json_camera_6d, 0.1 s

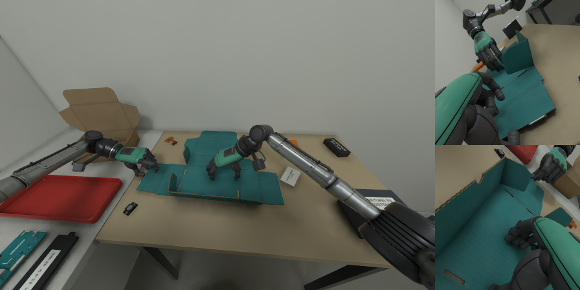R 26 121 540, 1 77 64, -100 -3 6, 71, tips 15 3 124, 21 89 125, 4 90 125, -12 90 122, -28 92 108. L -255 113 559, 43 73 53, -90 27 35, 31, tips 17 -14 108, 16 -77 108, 6 -44 74, -10 -41 66, -22 -39 60. Base. Head 7 29. Camera 451, -2 -78 -63
{"right": {"position": [0.026, 0.121, 0.540], "rotation": [-0.069, 0.643, -0.763, -0.998, -0.035, 0.061], "gripper": 0.071, "thumb": [0.015, 0.003, 0.124], "index": [0.021, 0.089, 0.125], "middle": [0.004, 0.090, 0.125], "ring": [-0.012, 0.090, 0.122], "little": [-0.028, 0.092, 0.108]}, "left": {"position": [-0.255, 0.113, 0.559], "rotation": [-0.114, 0.631, -0.767, -0.896, 0.268, 0.354], "gripper": 0.031, "thumb": [0.017, -0.014, 0.108], "index": [0.016, -0.077, 0.108], "middle": [0.006, -0.044, 0.074], "ring": [-0.010, -0.041, 0.066], "little": [-0.022, -0.039, 0.060]}, "base": [0.000, 0.000, 0.000], "head": [0.122, 0.497]}

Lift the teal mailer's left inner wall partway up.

{"right": {"position": [0.026, 0.129, 0.547], "rotation": [-0.066, 0.637, -0.768, -0.998, -0.035, 0.057], "gripper": 0.058, "thumb": [0.013, 0.009, 0.124], "index": [0.021, 0.089, 0.125], "middle": [0.003, 0.095, 0.126], "ring": [-0.012, 0.090, 0.122], "little": [-0.027, 0.091, 0.108]}, "left": {"position": [-0.248, 0.105, 0.555], "rotation": [-0.123, 0.627, -0.770, -0.845, 0.341, 0.412], "gripper": 0.014, "thumb": [0.015, -0.020, 0.105], "index": [0.016, -0.077, 0.108], "middle": [0.006, -0.044, 0.075], "ring": [-0.010, -0.041, 0.066], "little": [-0.021, -0.039, 0.060]}, "base": [0.000, 0.000, 0.000], "head": [0.122, 0.497]}
